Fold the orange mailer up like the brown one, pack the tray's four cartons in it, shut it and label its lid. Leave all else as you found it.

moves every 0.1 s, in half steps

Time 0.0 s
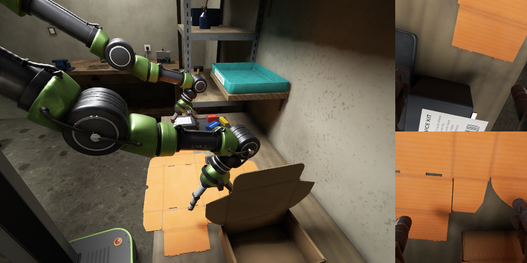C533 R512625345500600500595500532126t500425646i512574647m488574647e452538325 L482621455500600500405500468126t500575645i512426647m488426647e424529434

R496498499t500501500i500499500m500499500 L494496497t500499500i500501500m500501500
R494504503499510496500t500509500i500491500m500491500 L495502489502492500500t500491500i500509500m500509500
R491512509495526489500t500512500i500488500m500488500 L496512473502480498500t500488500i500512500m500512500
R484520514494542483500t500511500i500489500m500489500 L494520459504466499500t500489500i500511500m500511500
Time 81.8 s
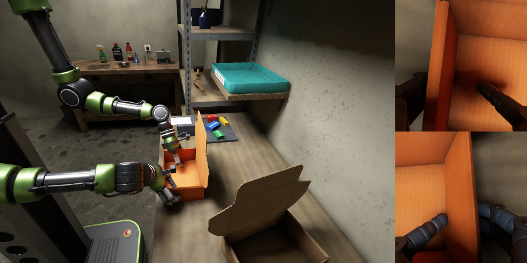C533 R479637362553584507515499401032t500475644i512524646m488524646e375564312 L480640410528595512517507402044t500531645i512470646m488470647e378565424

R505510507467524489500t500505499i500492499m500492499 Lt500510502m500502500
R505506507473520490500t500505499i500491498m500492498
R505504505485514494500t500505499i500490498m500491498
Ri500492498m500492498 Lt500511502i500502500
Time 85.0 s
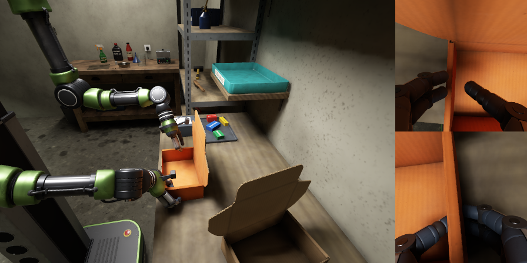C533 R480641359555583509515501401003t500488642i512508642m488509643e375564312 L480620410532595503513499401021t500514645i512476646m488475646e374565425

R512504500 L529464409435510475500i500510500m500511500
R518504501 L535476392425502473500i500512500m500512500
R518504501 L538482384423494475500t500492497i500505498m500506498
R514504500 L541486382426484482500t500480490i500513494m500513494
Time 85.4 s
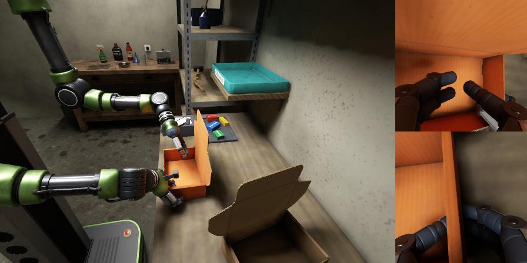C533 R482641359555583509515501401003t500487643i512507643m488508643e377565313 L487615390545581463509455411006t500509644i512486645m488486646e375565425

L541490382429474490500t500501500i500501500m500501500
L541494380433464501500t500496498i500506499m500507498
L540498374440458512500t500511505i500496503m500496503
L534506384449458519500t500503502i500498501m500498501
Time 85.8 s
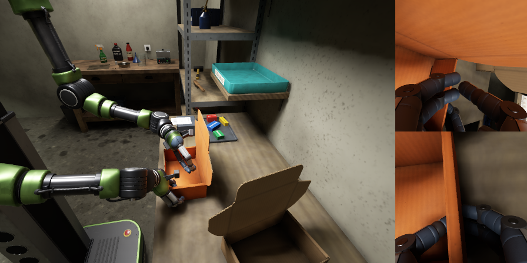C533 R483641359555583509515501401003t500487643i512507643m488508643e378565313 L495613368555563445526425440000t500507643i512490645m488490645e378565423

L527516407463464519500t500495498i500504499m500504499
Rt500525486i500485494m500485494 L516530440478476515500t500501500i500500501m500500501
L508542471t500496498i500504499m500505499
L501548492497494504500t500507503i500498502m500497502
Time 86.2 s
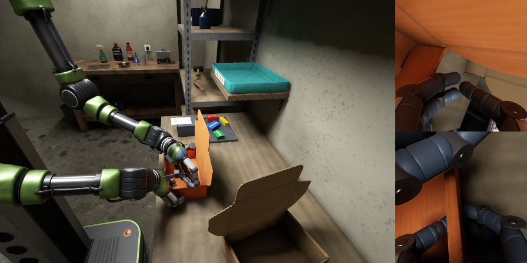C533 R483641359555583509515501401003t500487643i512507643m488508643e378565313 L498619358557560444540420455000t500506643i512491645m488492645e383564420

L497544504t500506503i500498501
L496534512
L496534518500500500500i500495502
L498532518i500492503m500490503
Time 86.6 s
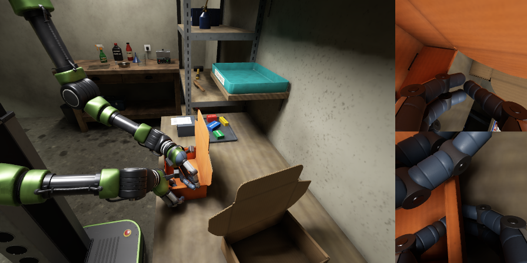C533 R483641359555583509515501401003t500487643i512507643m488508643e378565313 L498622359558560444540420456000t500512646i512497643m488501642e385563419

Li500489504m500485505
Li500486505m500480506
Li500484506m500477507
Li500482506m500474508
Li500480507m500471508
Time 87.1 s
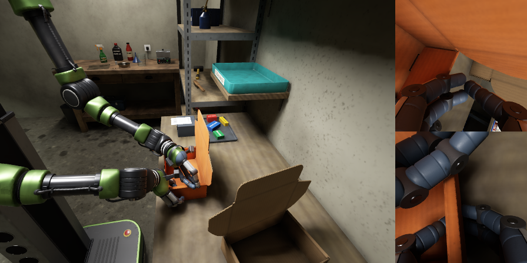C533 R483641359555583509515501401003t500487643i512507643m488507643e378565313 L498622359558560444540420456000t500513646i512497644m488502642e385563419

Rt500515493i500492497m500492497 L499528510502500500500i500479507m500469508
Rt500501500i500499500m500499500 L496536516502496500500i500478507m500467508
Rt500499500i500501500m500501500 L496542518502494500500i500477506m500466507
Rt500498499i500503500m500503500 L495544520502494500500i500476506m500464507
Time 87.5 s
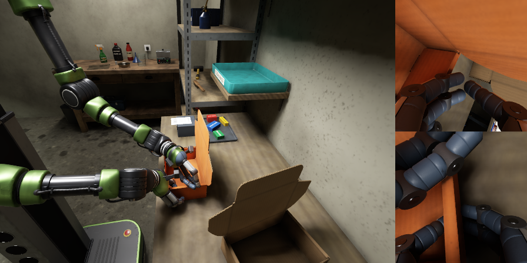C533 R483641359555583509515501401007t500484644i512508643m488508643e378565313 L498623360560559446541420457000t500512646i512495645m488500643e385563419

Rt500498499i500504500m500504500 L494542517i500475506m500462507
Rt500493500i500511501m500512502 Li500474506m500459508
Rt500484501i500518502m500522503 Li500472506m500457508
Rt500482502i500517503m500526504 Li500471506m500455508
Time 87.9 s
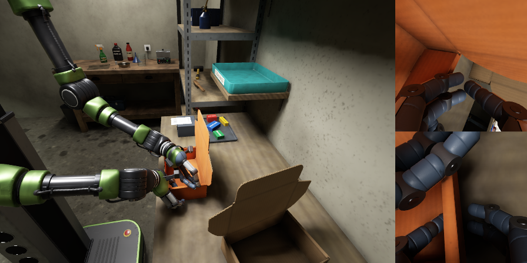C533 R483641359555583509515501401028t500474644i512520645m488517643e378565313 L498623360560559447541419458000t500512646i512495645m488500643e385563419

Rt500483501i500512502m500526503 Li500470506m500452507
R504506499t500488501m500523503 Li500470506m500451507
Ri500503501m500520503 Li500470506m500451506
Rt500497500 L494544515i500470506m500451506
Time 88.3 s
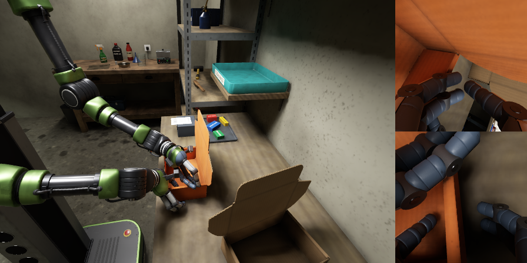C533 R483640359556583509515501401054t500459645i512529646m488533645e378565313 L498622360561559446541419458001t500512646i512492645m488497644e385563419

Rt500501500m500514503 Li500469506m500451506
Rt500506500m500512503 Lm500451506
Rt500507500m500510503 Li500468506
Rt500506500m500509503 Lm500451506
Rm500508503 L492546515504500503500i500468505m500451505
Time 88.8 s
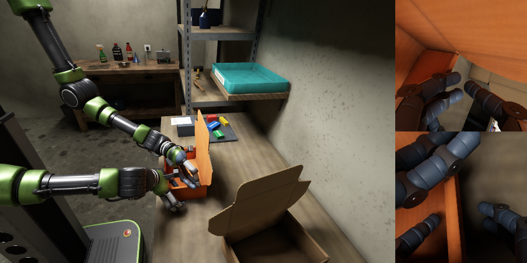C533 R483640359556583509515500401050t500465645i512530647m488535647e378565313 L498622360561559446541419458002t500512646i512491646m488496645e385563419

Rt500502500m500507502 Li500467505m500451505
Rm500506502 L492540515
Rm500506502 L492528513
Rm500505502 L493512505i500468505
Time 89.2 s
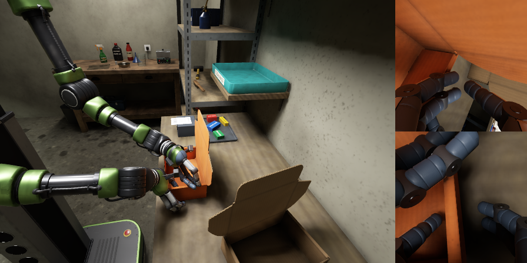C533 R483640359556583508515500401048t500467645i512530647m488534647e378565313 L498621360561559447541419458006t500512646i512487647m488492647e385563419

Rm500504502 L495498495
L493482491502500502500i500475504
Rt500501500m500503502 L493464495i500482503m500467501
R500508498t500502500m500501502 L479456519509514491500i500490501m500478500
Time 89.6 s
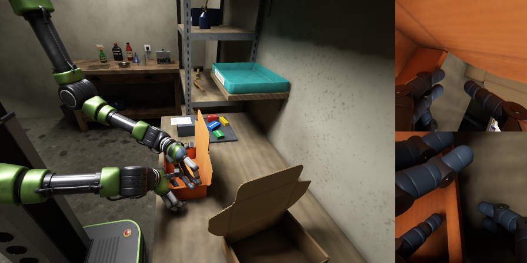C533 R483640359556583508515499401048t500467645i512530647m488535647e378565313 L498617359560560448543420457030t500512646i512467651m488464651e381564420

R498502500504500501500m500500502 L460458555525534477500i500501500m500491500
R496480499m500499501 L444466585542550472500i500520497m500518499
R492448501504498501500 L434478598556554477500i500523496m500532497
R490410501504496499500m500497499 L431486602568546493500i500520496m500531496
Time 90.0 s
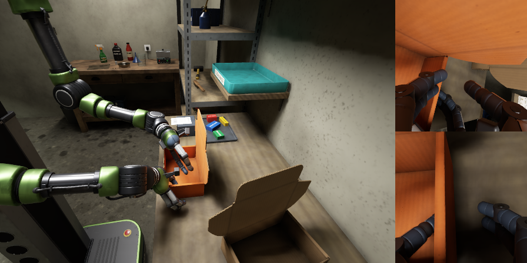C533 R483637359555583509516501401046t500469645i512530647m488534648e376565313 L490610371556564447518428433022t500512646i512478650m488469651e373565424

R487384494502492498500m500496499 L430494599578536507500i500511497m500520496
R492370469508480489500m500496499 L435498592581522515500
R501364436515468476500m500498499 L444502581576508521500
R510374411522458457500 L462502557556500518500
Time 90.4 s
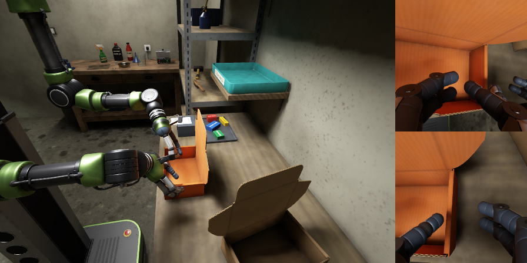C533 R482614355558579519527504404044t500469645i512530647m488530647e369564313 L478610388543586473507467406007t500512646i512488647m488488647e367565425

R514392401529456439500 L481500532531498510500
R511422421524466443500
R504458454515482464500 L500498502504498501500
R502484482
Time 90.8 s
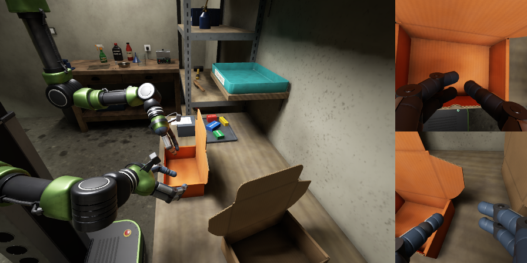C533 R484599341572554543549505413044t500469645i512530647m488530647e368563320 L476610392540591486510481402007t500512646i512488647m488488647e366565425

hold
hold
hold
hold
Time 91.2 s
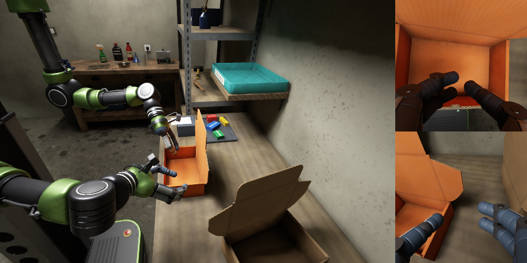C533 R484598341573553544549505413044t500469645i512530647m488530647e369563320 L476610392540591486510481402007t500512646i512488647m488488647e366565425

R503484452506496489500 L501488549501478506500t500505500i500496500m500496500
R509470404511492479500 L502476599504454513500t500513500i500487500m500487500
R513460377514492472500 L504466634504436517500t500521500i500479500m500479500
R512464387514494472500 L502464642504432515500t500525500i500474500m500474500
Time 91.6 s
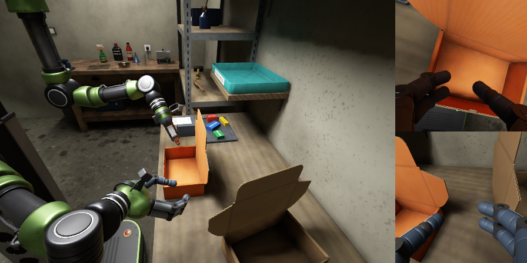C533 R486593326576541550553504415044t500469645i512530647m488530647e375564322 L477606409535594498537484409036t500528646i512474647m488474647e365565425

R507476424509496479500 L504464644500428512500t500522500i500477500m500478500
L502464644501428510500
L504464644499426510500
R498498500 L504462646497426506500
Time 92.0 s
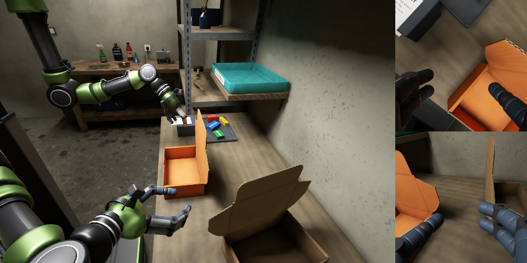C533 R487591319578534552555503416044t500469645i512530647m488530647e380565320 L478600435526596511574487434071t500545646i512456647m488457647e366565424

L504462646494426503500
L504464646494426499500
L504464646494426497500
L504464646495426495500
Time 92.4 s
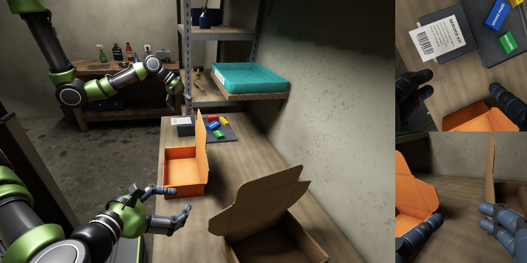C533 R487591319578534552554503416044t500469645i512530647m488530647e380565320 L478594461520597517595485474072t500545646i512456647m488456647e372565426

L504462646493426491500
L503464638493430489500
L501474597497450492500
L499486548
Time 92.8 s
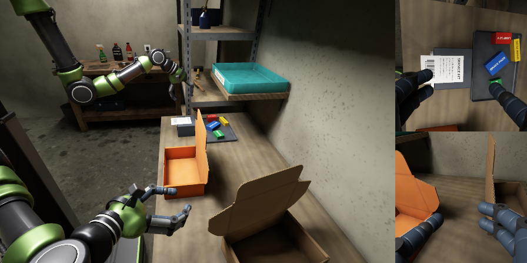C533 R487591319578534552554503416044t500469645i512530647m488530647e380565320 L479588483518596520597480511072t500545646i512456647m488456647e379564431

L498496514500492498500
hold
hold
B500501500
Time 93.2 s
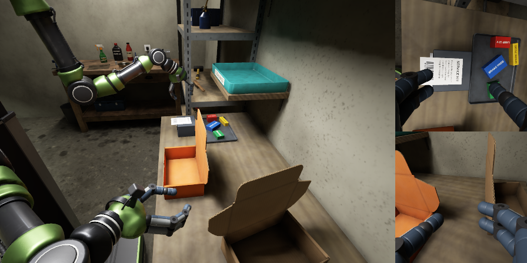C533 R487591319578534552554503416044t500469645i512530647m488530647e380565320 L479588484518596520597479512072t500545646i512456647m488456647e379564431

B504509498
B509522494
L499502506500500500500 B515536490
B519545488
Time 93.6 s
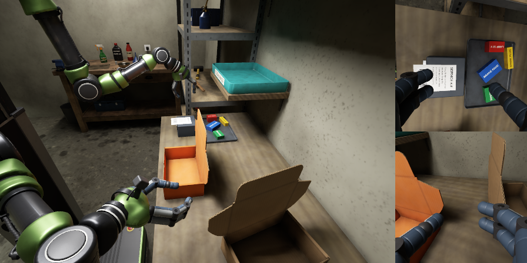C533 R488591326579534551553504415044t500469645i512530647m488530647e381565329 L484587491519596521597479510072t500545646i512456647m488456647e382564440

B521548488
B519544489
B515534491
L496492485 B508519495
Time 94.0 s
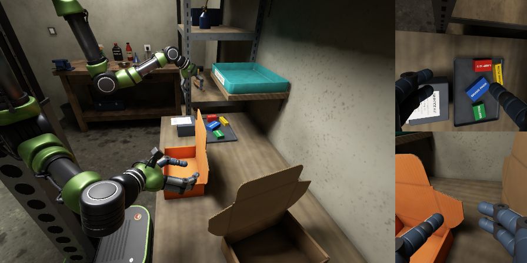C533 R493590345581535548550502413044t500469645i512530647m488530647e385565349 L493589510519596519598479507072t500545646i512456647m488456647e389564459

hold
hold
hold
hold
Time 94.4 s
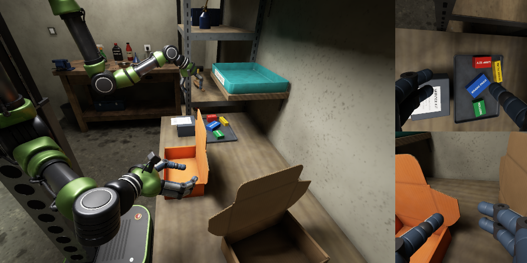C533 R491591340581533548550503413044t500469645i512530647m488530647e385565350 L492587505520596520597479507072t500545646i512456647m488456647e389564460

hold
hold
hold
hold
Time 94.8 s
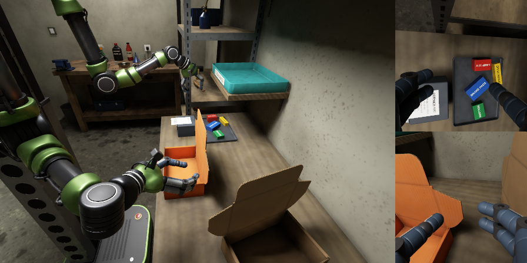C533 R492591343581534548550503413044t500469645i512530647m488530647e385565350 L493589508519596519598479507072t500545646i512456647m488456647e390564461

hold
hold
hold
hold
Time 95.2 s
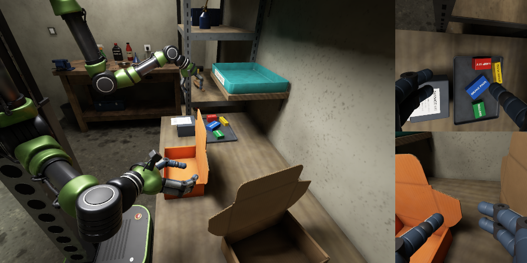C533 R492591342581534548550503413044t500469645i512530647m488530647e385565350 L492588507519596520597479507072t500545646i512456647m488456647e390564460

R500502502 L500504502
R498514502e500514500 L498514502e500514500
R498530500e500532500 L498530500e500532500
R496548499e500546500 L496546499e500546500
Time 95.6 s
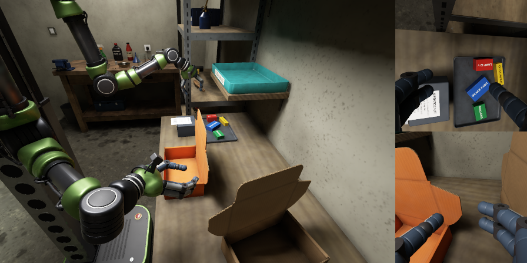C533 R492594343581534548550503413044t500469645i512530647m488530647e385567350 L492592508519596519597479507072t500545646i512456647m488456647e390566460

R498558498e502550498 L498558500e498550500
R498558500e502550498 L498558500e498550500
R498552500e500550498 L498552500e500550500
R498546500e500550500 L498546500e500550500
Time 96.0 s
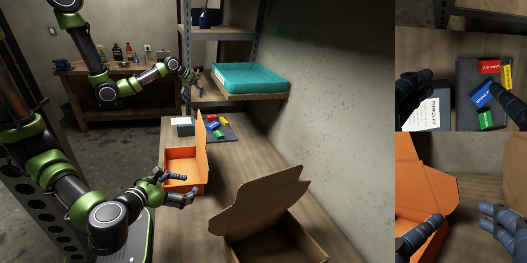C533 R492605342581534548550503413044t500469645i512530647m488530647e385576350 L492602508519596519597479507072t500545646i512456647m488456647e389575460

R498544500e500550500 L498544500e502550500
R498536500e500550500 L498536500e504550503
R498522500e500534500 L498520500e504534503
hold
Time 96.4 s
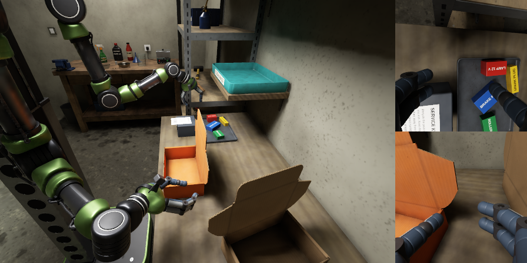C533 R492610342581534548550503413044t500469645i512530647m488530647e385585350 L492608508519596519597479507072t500545646i512456647m488456647e390584460

R498500500
hold
hold
L532524504500496502500
L569546510497492506500
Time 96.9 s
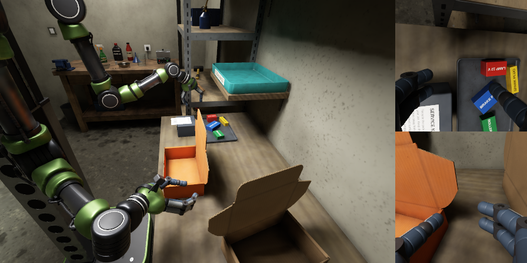C533 R492610342581534548550503413044t500469645i512530647m488530647e385585350 L494609508519596520598479508072t500545646i512456647m488456647e391584461

L595560511497490508500
L601562512499492508500
L599564512499492506500
L591558511499494506500
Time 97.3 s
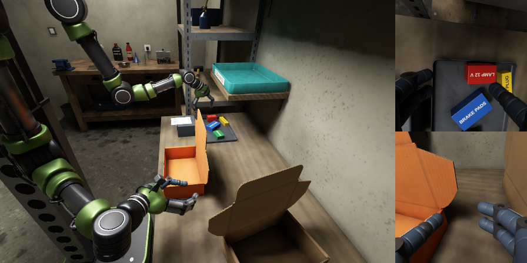C533 R492611343581534548550503413044t500469645i512530647m488530647e385585350 L511621510513597519598485514072t500545646i512456647m488456647e407580466

L562540507
hold
L506504501
hold
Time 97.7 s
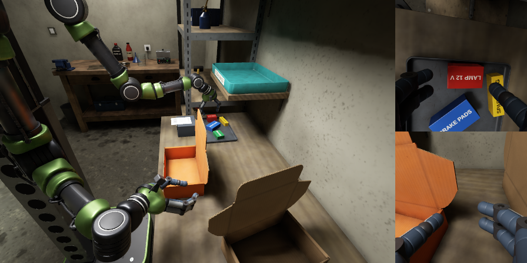C533 R492611342581534548550503413044t500469645i512530647m488530647e385585350 L519626511511598519598486515072t500545646i512456647m488456647e415576468

hold
L510504501502498500500
L522512503
L522520503
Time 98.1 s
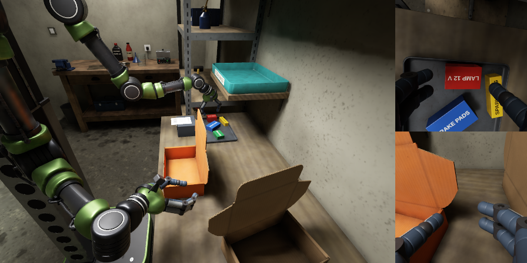C533 R492610342581534548550503413044t500469645i512530647m488530647e385585350 L521627512510598520598486516072t500545646i512456647m488456647e417575469

L510530501
L500542500
L496550499
L496536499
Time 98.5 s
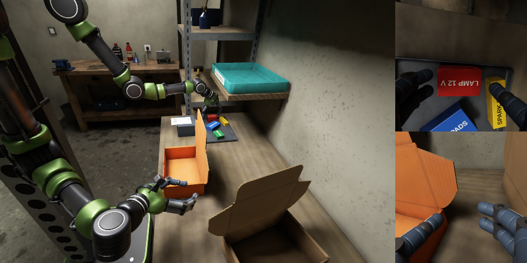C533 R492611342581534548550503413044t500469645i512530647m488530647e385585350 L523634512510598520598487516072t500545646i512456647m488456647e418574469

L498518500
hold
hold
hold
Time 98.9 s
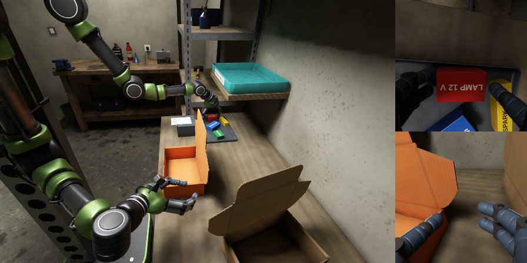C533 R492611342581534548550503413044t500469645i512530647m488530647e385585350 L523636512510597520598486516072t500545646i512456647m488456647e419574469

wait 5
Lt500496500i500504500m500505500
hold
Lt500496500i500504500
Lt500496500i500505500m500505500
Lt500495500i500505500m500505500
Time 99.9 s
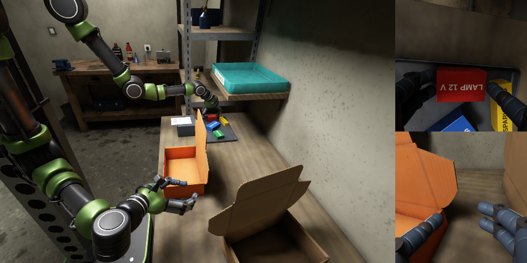C533 R492611342581534548550503413044t500469645i512530647m488530647e385585350 L523636512510597520598486516063t500541646i512460647m488461647e418574469

Li500505500m500505500
Lt500495500i500505500m500505500
Lt500500499i500501500m500500499
Lt500496499i500502499m500502499
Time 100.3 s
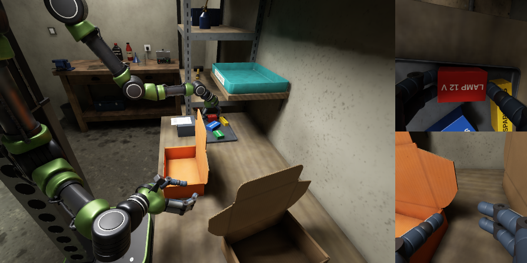C533 R492611342581534548550503413044t500469645i512530647m488530647e385585350 L523636512510597520598486516059t500539646i512463647m488464647e418574469

Lt500493499i500505499m500505499
Lt500491499i500506499m500507499
Li500506499
Lt500492499i500507499m500507499
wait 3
L498484498
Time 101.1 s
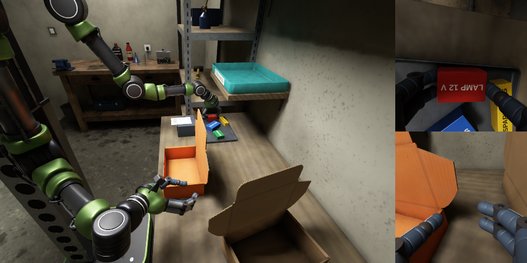C533 R492611342581534548550503413044t500469645i512530647m488530647e385585350 L523636512510597520598486516056t500537645i512464647m488464646e418574469

L498458498
L492442499
L480438499
L460444484
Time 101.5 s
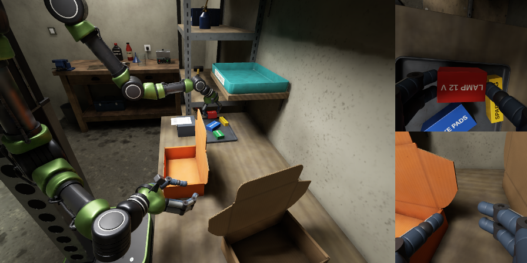C533 R492611342581534548550503413044t500469645i512530647m488530647e385585350 L522628512511597520598486516056t500537645i512464647m488464646e417575469

L437444457498504500500
L422444422498510500500
L416442391498520500500
L417444369498530500500
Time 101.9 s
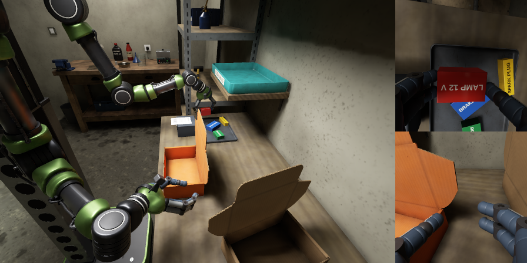C533 R492611343581534548550503413044t500469645i512530647m488530647e385585350 L510618500512598518598486510056t500537645i512464647m488464646e404581463

L416452361498538500500
L417462359498548500500
L415474359498558500500
L413486359498568500500
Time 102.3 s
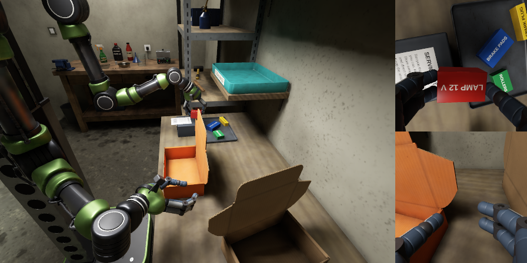C533 R492611342581534548550503413044t500469645i512530647m488530647e385585350 L495611475517597514597485483056t500537645i512464647m488464646e387585456

L413496357498572500500
L417502355498572500500
L424504352498570500500
L439504346498568500500
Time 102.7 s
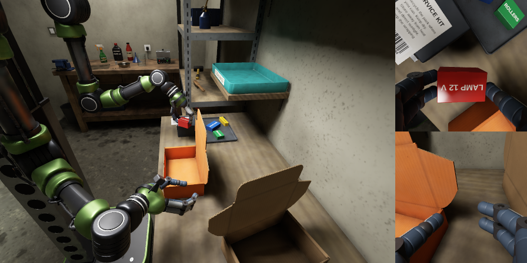C533 R492611342581534548550503413044t500469645i512530647m488530647e385585350 L480610449522597506581485444056t500537645i512464647m488464646e372585454

L456506340500564500500
L474508337500562500500
L487510333500560500500
L497512332498560500500
